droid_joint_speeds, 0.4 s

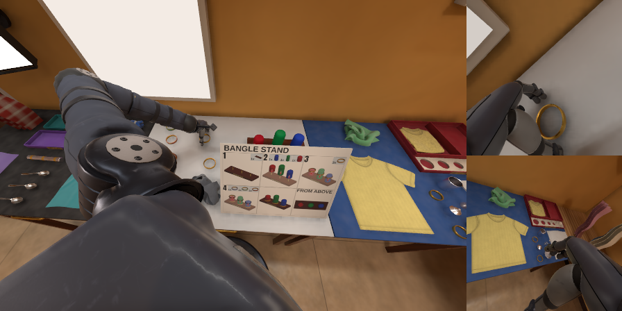R joints 64 64 -29 114 -111 99 -146, 503 -346 1182, 0 0 -100, 100 0 0, 96, tips 15 -12 123, 21 106 124, 4 106 125, -13 107 122, -28 104 102. L joints 55 89 -101 100 21 -35 99, 395 565 797, 0 1 -100, -80 -60 0, 83, tips 15 3 124, 24 -96 125, 6 -96 125, -10 -40 66, -21 -39 59. Torso joints 733. Base. Head 45 55. Camera 101 51 1433, 41 40 -82, 71 -71 0

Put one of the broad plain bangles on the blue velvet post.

[0.00, 0.00, 0.00, 0.00, 0.00, 0.00, 0.00, 0.00, 0.000, 0.000, 0.000, 0.000, 0.000, 0.000, 0.000, 0.000, 0.000, 0.000, 0.000, 0.000, 0.000, 0.000, 0.000, -0.01, -0.02, -0.01, -0.02, -0.03, 0.01, 0.03, 0.13, 0.000, 0.000, 0.000, 0.000, 0.000, 0.000, 0.000, 0.000, 0.002, 0.000, 0.000, 0.000, 0.000, 0.000, 0.000, 0.000, 0.000, 0.000, 0.000, 0.00, 0.00]
